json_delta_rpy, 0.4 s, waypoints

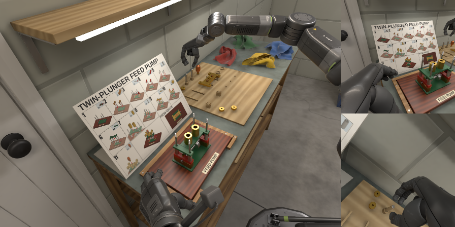R 617 -501 160, 6 -2 -100, 95 -31 6, 24, tips 15 28 124, 24 67 125, 6 66 125, -10 40 66, -21 39 60. L 519 137 152, -13 -60 -79, -89 43 -18, 96, tips 15 12 123, 21 -106 124, 4 -106 125, -13 -107 122, -28 -104 102. Base. Camera 426 362 610, 26 -71 -65, -96 -28 -8

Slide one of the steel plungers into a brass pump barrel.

{"right": {"position": {"x": 19.4, "y": -38.7, "z": -43.5}, "rotation": {"roll": -0.3, "pitch": -0.4, "yaw": -1.6}, "thumb": {"thumb_x": 0.1, "thumb_y": -0.7, "thumb_z": 0.1}, "index": {"index_x": 0.0, "index_y": 0.4, "index_z": 0.1}, "middle": {"middle_x": 0.0, "middle_y": -0.1, "middle_z": 0.0}, "ring": {"ring_x": -0.8, "ring_y": 0.0, "ring_z": -0.1}, "little": {"little_x": 0.5, "little_y": 0.0, "little_z": 0.4}}, "left": {"position": {"x": 0.0, "y": 0.0, "z": -0.1}, "rotation": {"roll": -0.1, "pitch": 0.0, "yaw": 0.0}}, "base": {"forward": -0.1, "left": -0.2, "turn_left": 0.0}}
